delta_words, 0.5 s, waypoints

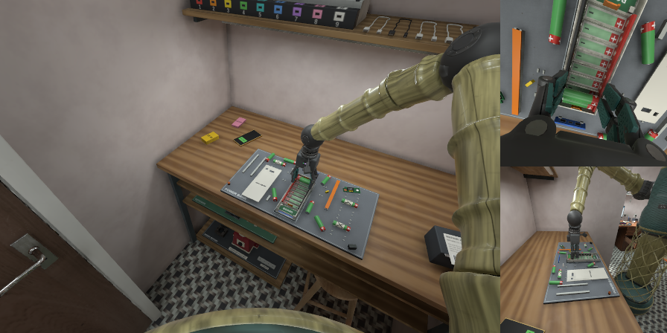R 229 734 687, 0 100 0, -86 0 51, 64. Base. Camera 797, 0 69 72, 100 0 0

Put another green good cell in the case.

R down 9 open 10 B500500500
